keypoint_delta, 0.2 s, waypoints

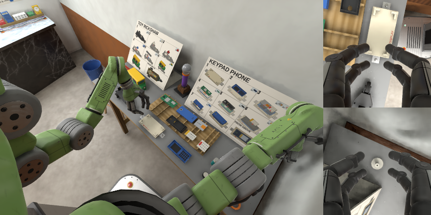R 512 635 226, 28 96 -10, -35 0 -94, 41, tips 18 -29 146, 18 28 147, -18 29 147, -18 -29 146. L -109 628 448, 34 91 -24, -58 0 -81, 27, tips 18 21 146, 18 -21 146, -18 -21 146, -18 21 146. Base. Camera 721, -1 81 59, 100 1 0

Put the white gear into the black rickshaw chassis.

R500529499503500506501501498t500499501i500500500m500499500r500500501 L500500500503500504498500496i500500500m500501500r500501500 B500499500
